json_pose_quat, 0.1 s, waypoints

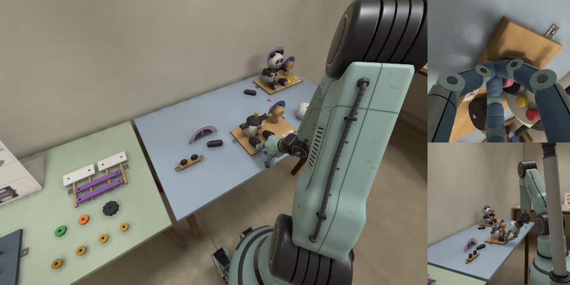R 322 -256 42, 62 0 -79, 79 0 62, 1, tips 0 -10 149, 8 -2 146, -7 -2 145. Base. Head -31 52. Camera 33 172 675, 53 -32 -79, -51 -86 0
{"arm": {"position": [0.322, -0.256, 0.042], "rotation": [0.231, 0.668, 0.669, 0.230], "gripper": 0.001, "thumb": [0.000, -0.010, 0.149], "index": [0.008, -0.002, 0.146], "middle": [-0.007, -0.002, 0.145]}, "base": [0.000, 0.000, 0.000], "head": [-0.540, 0.908]}

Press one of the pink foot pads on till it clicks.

{"arm": {"position": [0.340, -0.259, 0.041], "rotation": [0.233, 0.666, 0.668, 0.236], "gripper": 0.000, "thumb": [0.000, -0.002, 0.145], "index": [0.002, 0.001, 0.145], "middle": [-0.001, 0.001, 0.144]}, "base": [0.000, 0.000, 0.001], "head": [-0.526, 0.907]}
